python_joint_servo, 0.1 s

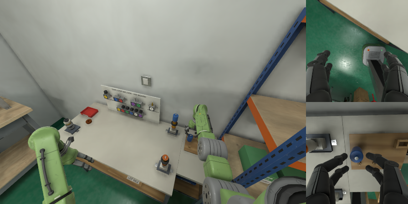R joints 20 30 39 20 146 107 -116, 605 -384 111, 0 0 -100, -46 -89 0, 44, tips 18 -30 147, 18 30 147, -18 30 147, -18 -30 147. L joints 27 -37 96 58 72 -162 135, 394 354 252, 0 0 -100, 0 -100 0, 126, tips 18 74 147, 18 -74 147, -18 -74 147, -18 74 147. Torso joints 817. Base. Camera 119 -10 856, 78 -9 -62, -12 -99 0
right.servo_j([0.344, 0.518, 0.677, 0.345, 2.548, 1.871, -2.028])
right.gripper.move(0.044)
right.move_thumb(0.018, -0.030, 0.147)
right.move_index(0.018, 0.030, 0.147)
right.move_middle(-0.018, 0.030, 0.147)
right.move_ring(-0.018, -0.030, 0.147)
left.servo_j([0.466, -0.650, 1.684, 1.018, 1.260, -2.822, 2.365])
left.gripper.move(0.126)
left.move_thumb(0.018, 0.074, 0.147)
left.move_index(0.018, -0.074, 0.147)
left.move_middle(-0.018, -0.074, 0.147)
left.move_ring(-0.018, 0.074, 0.147)
torso.move(0.817)
base.move(0.000, 0.000, 0.000)

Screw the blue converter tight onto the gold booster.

right.servo_j([0.344, 0.526, 0.656, 0.347, 2.557, 1.854, -2.019])
left.servo_j([0.465, -0.648, 1.683, 1.016, 1.259, -2.822, 2.365])
